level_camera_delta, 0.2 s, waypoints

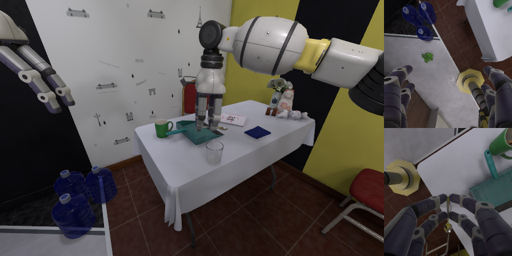R 60 301 599, -5 100 -3, -6 3 100, 3, tips 30 -14 234, 29 15 234, -29 13 234, -29 -13 234. L -496 139 417, 0 100 0, 100 0 3, 202, tips 29 117 235, 29 -117 235, -29 -117 235, -29 117 235. Camera 484, 0 47 88, 100 0 0

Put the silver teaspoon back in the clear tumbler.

R504505488502483494497t500513494i500482492m500484493r500516493 L500500500
